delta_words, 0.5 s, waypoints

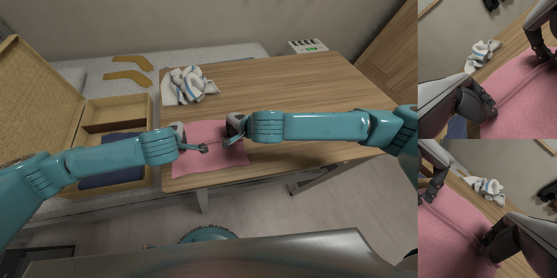R 74 466 304, -9 100 0, -20 -2 98, 1, tips 16 31 125, 21 48 125, 5 46 124. L -88 465 270, 9 100 4, 19 2 -98, 2, tips 16 -32 125, 21 -48 125, 8 -49 125. Base. Head -5 58. Camera 726, 0 85 53, 100 0 0

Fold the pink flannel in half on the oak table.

R right 1 up 2 near 1 tipaway 0 close 1t504540482i497475486m501488493 L left 1 up 3 tipaway 0 close 2t504461481i497525486m497511494 B500500500 E499500
